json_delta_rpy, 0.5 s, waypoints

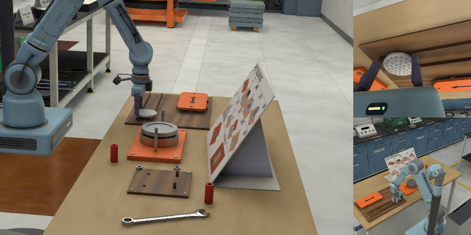R 463 99 33, 0 0 -100, 0 100 0, 72. Base. Camera 743 -1928 641, -7 95 -30, 100 8 4

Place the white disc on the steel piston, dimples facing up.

{"arm": {"position": {"x": 2.6, "y": -0.1, "z": -5.1}}}
